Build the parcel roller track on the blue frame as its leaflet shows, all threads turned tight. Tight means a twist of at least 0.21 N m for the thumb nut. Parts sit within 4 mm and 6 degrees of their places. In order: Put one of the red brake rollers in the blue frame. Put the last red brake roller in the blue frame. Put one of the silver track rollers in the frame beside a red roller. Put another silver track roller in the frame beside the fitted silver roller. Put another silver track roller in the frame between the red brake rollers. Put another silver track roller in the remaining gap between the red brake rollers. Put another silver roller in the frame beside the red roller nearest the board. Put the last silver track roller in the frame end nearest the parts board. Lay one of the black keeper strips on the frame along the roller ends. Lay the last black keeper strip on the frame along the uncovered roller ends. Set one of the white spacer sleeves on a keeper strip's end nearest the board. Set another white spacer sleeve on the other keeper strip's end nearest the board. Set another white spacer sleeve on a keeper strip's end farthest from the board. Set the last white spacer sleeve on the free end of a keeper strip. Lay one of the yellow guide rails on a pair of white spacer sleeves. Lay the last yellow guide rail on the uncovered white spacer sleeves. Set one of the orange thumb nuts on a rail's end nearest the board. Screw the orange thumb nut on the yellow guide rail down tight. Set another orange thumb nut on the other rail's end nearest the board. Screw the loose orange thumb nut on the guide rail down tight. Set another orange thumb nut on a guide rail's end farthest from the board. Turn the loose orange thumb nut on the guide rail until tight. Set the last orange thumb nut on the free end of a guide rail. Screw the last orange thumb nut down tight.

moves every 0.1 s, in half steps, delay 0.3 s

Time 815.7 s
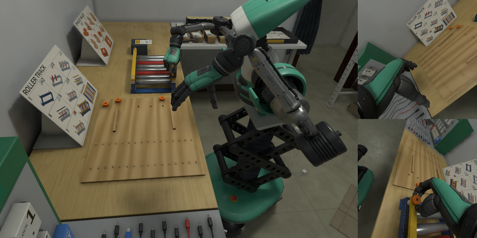C538 R502652542500600500473500404017t504532622i525562624m506565624r490542556l478542551e567612622 L516603403500600500600500493096t515512623i521394624m504394625r487393622l472396602e597608368

R499496501501518501500t524531486m499485493
R500500500500496500500
hold
hold
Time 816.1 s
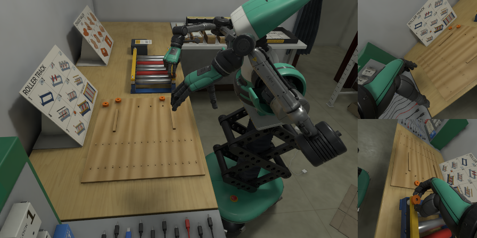C538 R502652542500600500463500407018t506531623i524563624m506565624r490543556l478542551e569613622 L516603403500600500600500493096t515512623i521394624m504394625r487393622l472396602e597608368

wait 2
Rt514521493i498490497m499490496
Rt504505499i499498499m500498499
Rt500499500i500501500m500501500
Rt501499500i500502500m500501500
Rt502498500i500502500m500502500
Rt502498500i500502500m500502500
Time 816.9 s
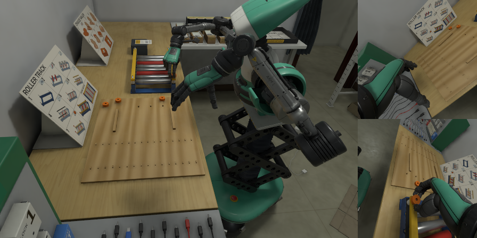C538 R502652542500600500467500406019t507531623i524564625m507565624r490543556l478542551e568612622 L516603403500600500600500493096t515512623i521394624m504394625r487393622l472396602e597608368

Rt504491500i500507500m500507500r500499502l500499501
Rt507490501i500508501m500508501r500496504l501497503
Rt506492501m500505501r500499505l501498505
Rt504498501i499502501m500501501r500499503
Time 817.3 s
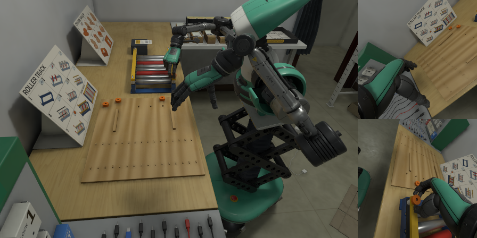C538 R502653542500600500466500406025t507528623i524566625m507568624r490543556l478542551e568612622 L516603403500600500600500493096t515512623i521394624m504394625r487393622l472396602e597608368

Rr500501505l500500502
Rt501502500l500501503
R501498501t501501500l500500503
Rr500500502
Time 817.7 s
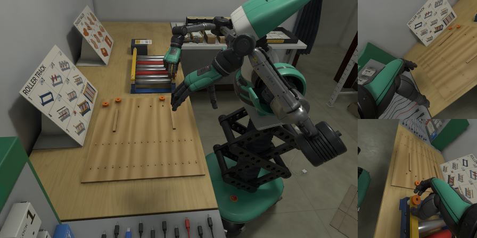C538 R502653542500600500466500406041t514519624i524574626m507574625r490541561l479539555e568613622 L516603403500600500600500493096t515512623i521394624m504394625r487393622l472396602e597608368

R500498500
R500496500r500499501l500500501
R500490500r500499501
R500476500
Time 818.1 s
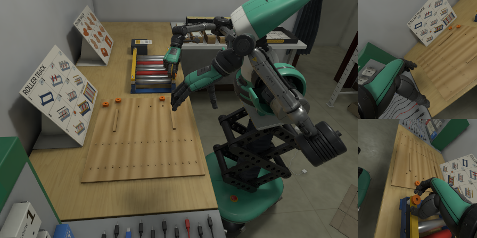C538 R502652542500600500466500406039t515520624i524573626m507574626r490541564l478539558e568613622 L516603403500600500600500493096t515512623i521394624m504394625r487393622l472396602e597608368

R498466493l501500501
R491464480
R481468462499498499500
R467482439499496499500
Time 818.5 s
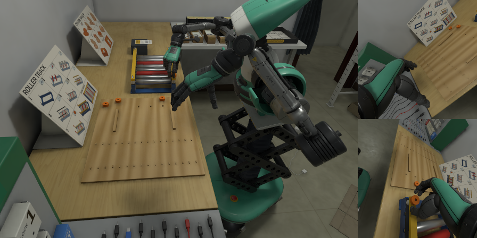C538 R502650542500600500466500406039t515520624i524573626m507574626r490540566l478539559e568612622 L516603403500600500600500493096t515512623i521394624m504394625r487393622l472396602e597608368

R460498421500496500500
R457512415500496500500e422462454
R460524421499496501500
R470542439
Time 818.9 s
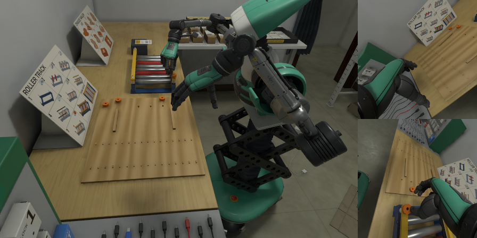C538 R498644534501600500467500405039t515520624i523573626m507574626r490540566l479539560e559607619 L516603403500600500600500493096t515512623i521394624m504394625r487393622l472396602e597608368

R479556458499498501500
R488556478
R494550489
R498538496
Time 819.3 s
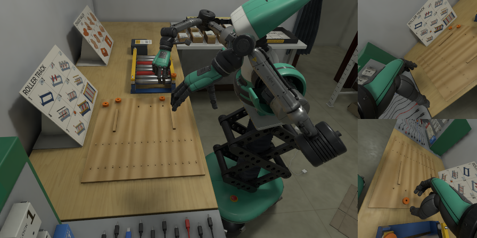C538 R490649518501600500470501405039t515520624i523573626m507574626r490540566l479539560e543601609 L516603403500600500600500493096t515512623i521394624m504394625r487393622l472396602e597608368

R501524499
R501512501
R501504501
hold
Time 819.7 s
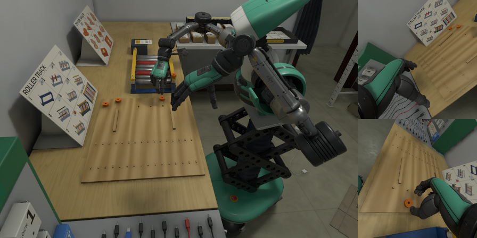C538 R488660514501600500470500404039t515520624i523573626m507574626r490540566l479539560e539604607 L516603403500600500600500493096t515512623i521394624m504394625r487393622l472396602e597608368

R500498500
hold
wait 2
R500512500
R500528500e496500496
